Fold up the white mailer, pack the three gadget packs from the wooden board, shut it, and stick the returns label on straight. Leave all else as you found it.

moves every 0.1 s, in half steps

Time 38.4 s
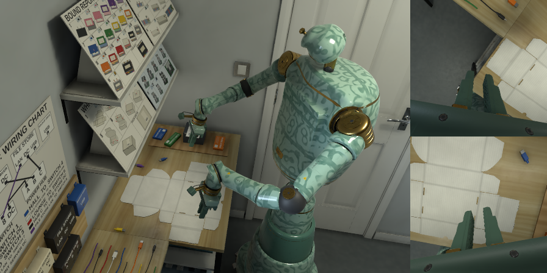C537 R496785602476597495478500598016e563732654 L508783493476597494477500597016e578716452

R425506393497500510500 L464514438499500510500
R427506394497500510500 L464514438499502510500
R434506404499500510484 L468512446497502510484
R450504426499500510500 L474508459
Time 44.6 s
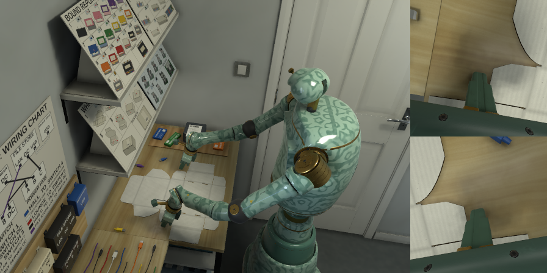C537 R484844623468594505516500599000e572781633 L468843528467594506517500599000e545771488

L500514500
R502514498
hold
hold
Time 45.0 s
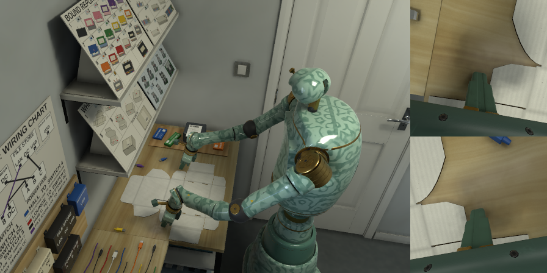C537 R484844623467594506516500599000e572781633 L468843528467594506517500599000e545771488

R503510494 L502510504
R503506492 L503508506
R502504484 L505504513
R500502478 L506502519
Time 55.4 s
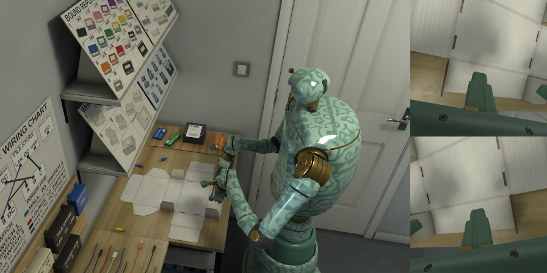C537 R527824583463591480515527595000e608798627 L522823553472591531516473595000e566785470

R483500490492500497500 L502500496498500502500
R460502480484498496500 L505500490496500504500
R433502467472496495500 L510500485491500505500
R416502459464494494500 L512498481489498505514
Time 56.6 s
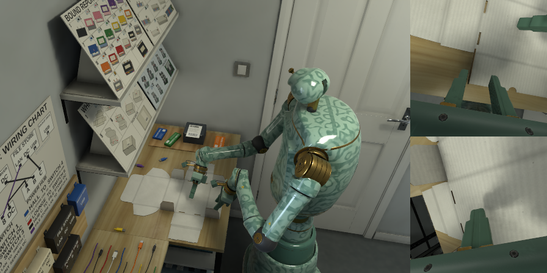C537 R499840565473578443513561578000e583791616 L528823542461591512517495598034e569786467

R500528496500500500500 L510496483491498505500
R502518498 L507498489494498503500
R502518500 L503500494496500502500
hold
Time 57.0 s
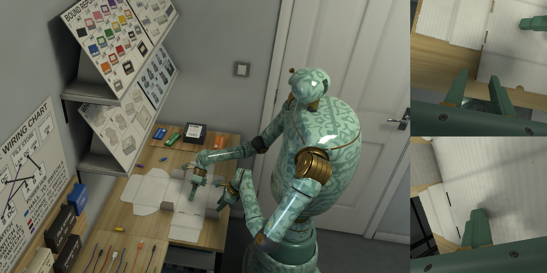C537 R498842564473577442513562577000e582791615 L530823540458590507517500599034e571786466

hold
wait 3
L498500502
hold
hold
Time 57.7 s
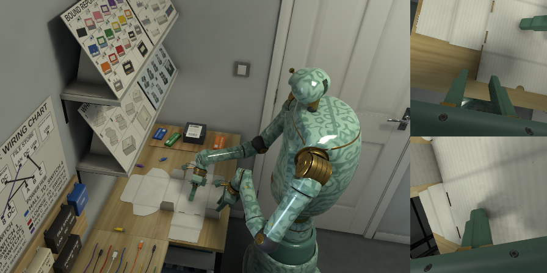C537 R498842564473577442513562577000e582791615 L530823540458591507517500599034e571786467

hold
L494510499
L488522501500500500496
R502518498 L479536504
R502520498 L477544506500500500489
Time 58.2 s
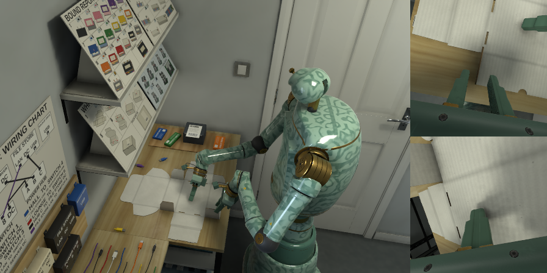C537 R498842564473577442513562577000e582791615 L527827540458591507517500599030e570786467

L482534502
R502522500 L490518501
R502524500
hold
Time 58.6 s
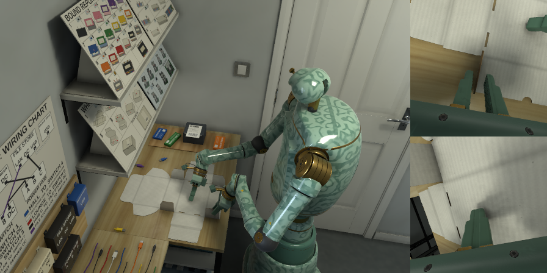C537 R498842564473577442513563577000e582791615 L525832541458590507517500599019e570786468

R502526500
L496500500500500500481
hold
hold
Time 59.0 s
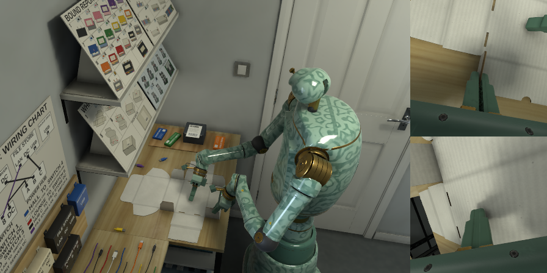C537 R498842564473577442513563577000e582791615 L525832541458590507517500599002e570786468

hold
hold
hold
L488496501498500498504
L477490506499500494500e479492512
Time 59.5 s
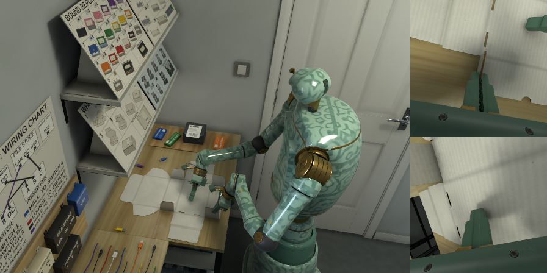C537 R498842564473577442513563577000e582791615 L525831541459591507517500599002e570786468

L459482510499500492500e466488520
L444480514499500492500e461486528
L436486515499498490500e460484532
L432496513499498490504
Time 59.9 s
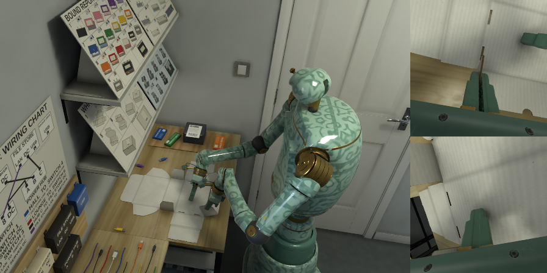C537 R498842564472577442513563577000e582791615 L515828543469595505518500598003e562783473

L432508513499498490500
L436520513499498490500
L440530512499498490500
L447538508497498490500
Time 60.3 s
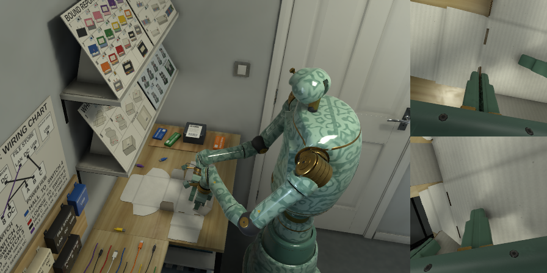C537 R498842564473577442513563577000e582791615 L504831545478597504518500598003e555780480

L457540507497496492500
L469538507497496494500
L484526502498498496500
hold
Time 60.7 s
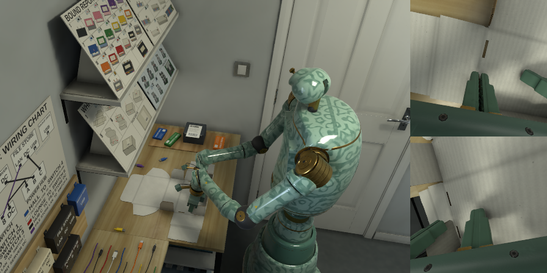C537 R498842564473577442513563577000e582791615 L499836546483598504517499599003e552778486

hold
hold
L498506502498500502490
L498506502498500502519
L496500502
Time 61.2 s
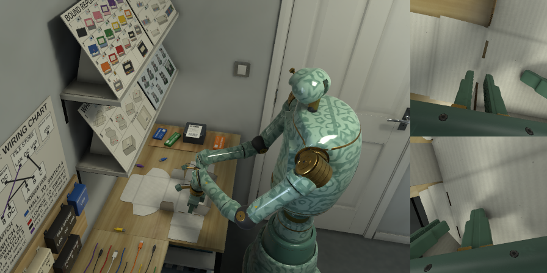C537 R498842564473577442513563577000e582791615 L498836546482598503517500599017e552779486

L490490503500500504514
L467464505501500508500
L443446506502500514504
L425452510502500516500
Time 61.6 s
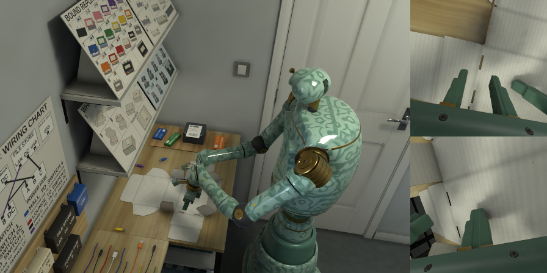C537 R498842564473577442513563577000e582791615 L491828547475597504517500599035e550776487

L416476511503500512500
L410498515503500510500
L406512514503500508500
L416522513501500508500
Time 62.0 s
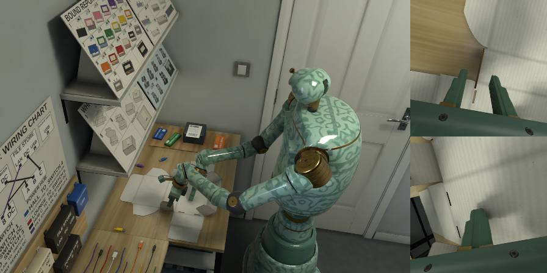C537 R498842564473577442513563577000e582791615 L472828549469595505517500599035e543769496

L430526511501500506489
L455526507
L477522504
L492516501
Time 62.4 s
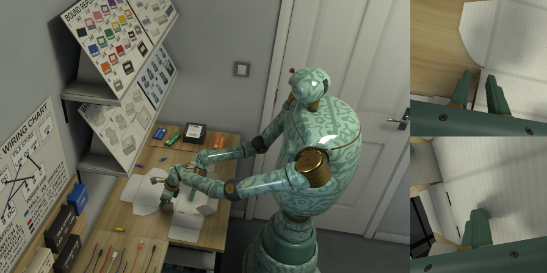C537 R498842564473577442513563577000e582791615 L465832551467594506517500599024e541763508

L496508500500500502500
hold
L498504500500500500476
hold
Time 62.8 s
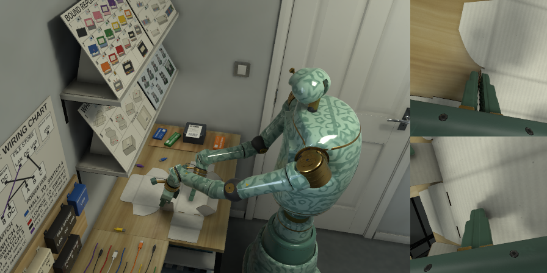C537 R498842564473577442513563577000e582791615 L465833552466594506517500599003e541764508

hold
hold
hold
hold
L505496494498498500504
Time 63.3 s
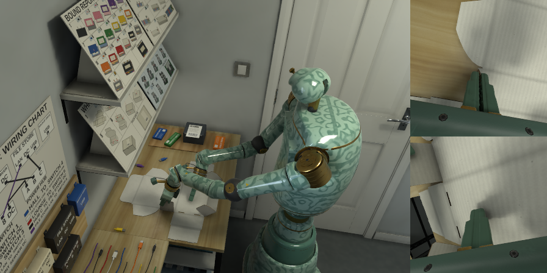C537 R498842564473577442513563577000e582791615 L465833551466594506517499599002e541764508

L515488496498498498500
L529480493498496496500
L541474494499494494500
L551478493499494492500e509520457
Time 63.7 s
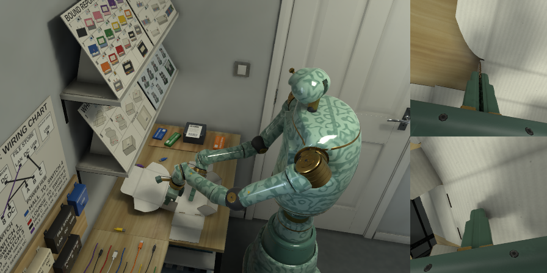C537 R498842564473577442513563577000e582791615 L471829550466594504513501599002e543768500

L555484494499494492500
L559494496501494492500
R504526500 L561502496501494490500
L561514498501494488500
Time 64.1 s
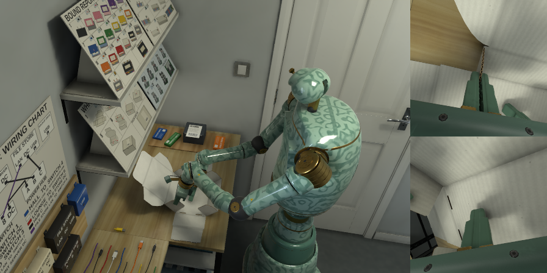C537 R498842564473577442513563577000e582791615 L481827548468595502510501600002e546773493

L556524502501494490500
L550534503501494490504
L542540502501496490500
L536544504503500490500
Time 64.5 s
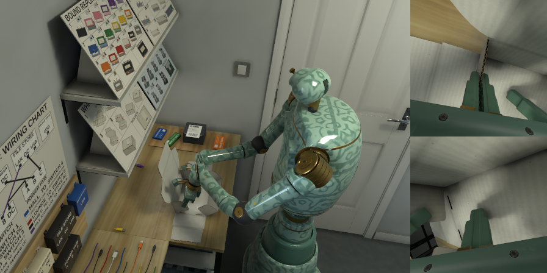C537 R498842564472576442512563577000e582791615 L491831548471596500504501600003e550777490

L528544503503502492500
L516536502
hold
hold
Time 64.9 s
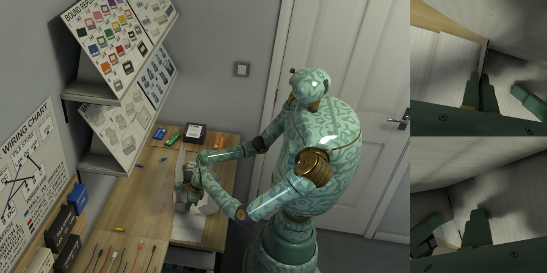C537 R498842564472576442512563577000e582791615 L494835548473596501504500600003e552779489

L500514504
hold
hold
hold
L498512502500502496490
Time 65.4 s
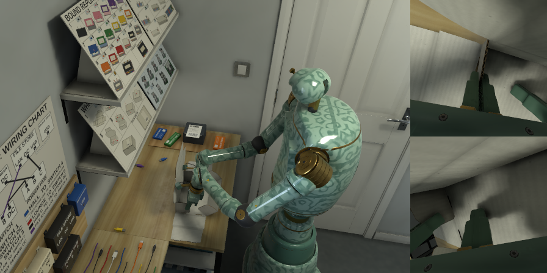C537 R498842564472576442512563577000e582791615 L494835548473596501504500600003e552779490

R504526498 L498512500
R502524482 L496512483
R500522462 L493512467
R496516441 L490512447
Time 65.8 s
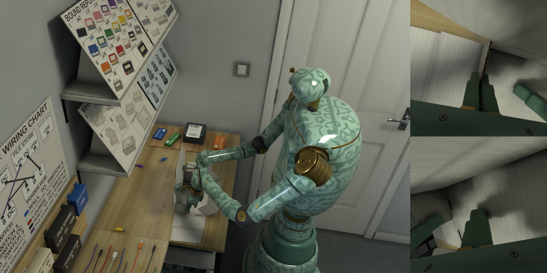C537 R498842562472577443513562578000e582790614 L494835545474597502506499600002e553779487

R495506433500498498500 L488512440
R498504502502500498510 L497502508500498500500 B500500500
R501504510502500498505
hold
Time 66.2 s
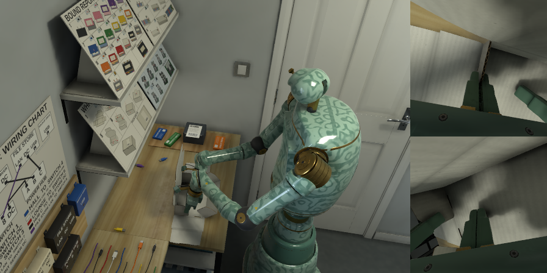C537 R497842561473577443513562577000e581790613 L493836544474597502504500600002e553780486

hold
hold
R502506498500500500540
R502506496500500500540 L502500500
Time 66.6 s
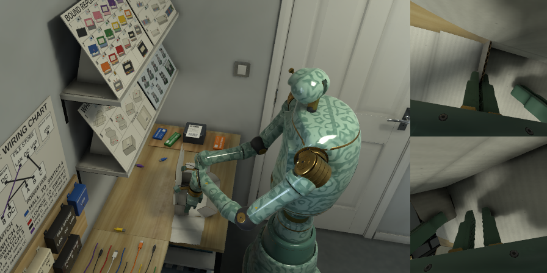C537 R497840559472576442513563576026e581790613 L493835544474597502505499600002e553780486

R504512498504500500540 L503500494
R501508508500500500540 L500500502
R502514516502500498540
R503526525506500497540
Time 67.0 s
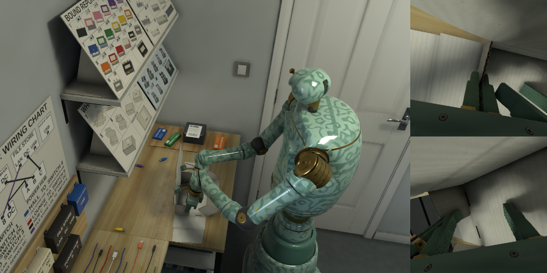C537 R496836556471574439512566574076e581790612 L494835544475597503506499600002e553779486

R505534529508500497535
hold
hold
L496502502
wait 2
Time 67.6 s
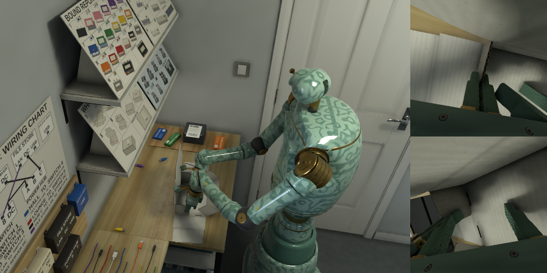C537 R496836556471573438512568573078e581790612 L494835544475597503506498600002e553779486

hold
hold
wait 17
R507538531512500497460
R507538531512500497460
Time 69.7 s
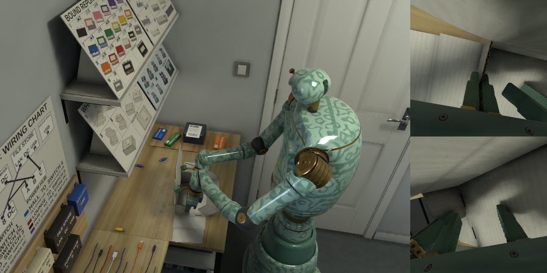C537 R497838558471574439513566574055e581790612 L494835544475597503506498600002e553779486

R504522517508498499460
R502512504508498499463
L500502500
hold
